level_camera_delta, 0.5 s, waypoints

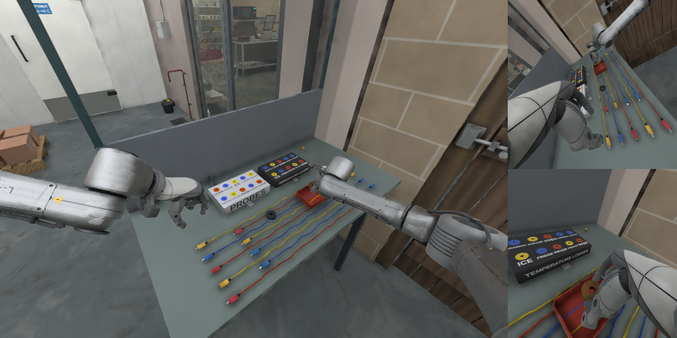R 263 608 688, -29 95 14, 44 0 90, 24, tips 15 22 122, 17 74 124, 7 48 68, -11 46 60. L -160 432 363, 0 100 0, -66 0 -75, 27, tips 14 -21 134, 16 -81 135, 7 -47 80, -11 -44 71. Base. Head -4 37. Camera 673, 0 60 80, 100 0 0

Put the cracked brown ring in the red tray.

R499530500501501500485t504509498i501491497m500500500r500499501 L500500500500500500499t500500500i500500500m500500500r500500499 B500500500
